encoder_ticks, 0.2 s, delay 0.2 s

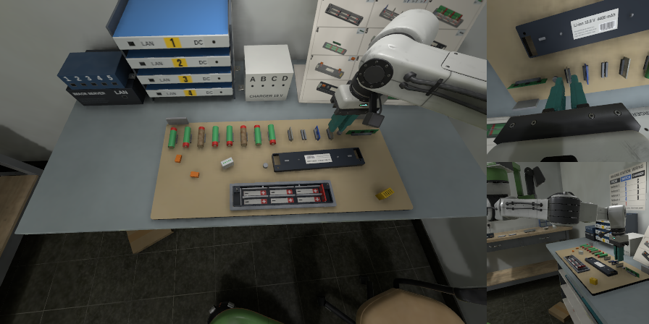R joints 37 85 -99 102 83 -82 45, 871 60 59, 0 0 -100, -35 94 0, 15. Torso joints 432. Base. Head 18 65. Camera 500 214 470, 40 13 -91, 31 -95 0
2475,3012,920,3213,2992,1111,2563,15,432,0,0,2048,2255,2787

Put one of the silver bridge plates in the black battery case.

2473,2992,905,3205,2969,1122,2566,15,432,0,0,2048,2254,2787
